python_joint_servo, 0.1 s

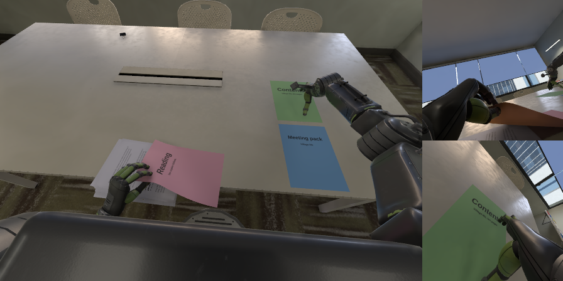R joints 69 33 -75 39 54 -43 24, 692 -401 774, 1 -15 -99, 99 -16 3, 96, tips 15 -36 106, 21 130 107, 3 130 108, -13 131 104, -30 124 84. L joints -62 37 2 124 20 42 18, 248 219 843, 76 -51 -40, -49 -4 -87, 7, tips 19 -38 125, 21 -52 121, 4 -68 125, -12 -68 122, -28 -71 109. Torso joints 370. Base. Head 5 58. Camera 90 5 1325, 53 4 -84, 8 -100 0
right.servo_j([1.197, 0.580, -1.313, 0.689, 0.934, -0.757, 0.411])
right.gripper.move(0.096)
right.move_thumb(0.015, -0.036, 0.106)
right.move_index(0.021, 0.130, 0.107)
right.move_middle(0.003, 0.130, 0.108)
right.move_ring(-0.013, 0.131, 0.104)
right.move_little(-0.030, 0.124, 0.084)
left.servo_j([-1.078, 0.648, 0.030, 2.173, 0.343, 0.733, 0.312])
left.gripper.move(0.007)
left.move_thumb(0.019, -0.038, 0.125)
left.move_index(0.021, -0.052, 0.121)
left.move_middle(0.004, -0.068, 0.125)
left.move_ring(-0.012, -0.068, 0.122)
left.move_little(-0.028, -0.071, 0.109)
torso.move(0.370)
base.move(0.000, 0.000, 0.000)
head.move(0.080, 1.005)

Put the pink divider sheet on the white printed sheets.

right.move_thumb(0.015, -0.037, 0.106)
right.move_index(0.021, 0.129, 0.107)
right.move_middle(0.004, 0.130, 0.108)
right.move_little(-0.031, 0.125, 0.083)
left.servo_j([-1.137, 0.703, 0.136, 2.110, 0.388, 0.818, 0.381])
left.gripper.move(0.000)
left.move_thumb(0.019, -0.041, 0.123)
left.move_index(0.021, -0.049, 0.120)
left.move_little(-0.027, -0.071, 0.109)
head.move(0.079, 1.003)
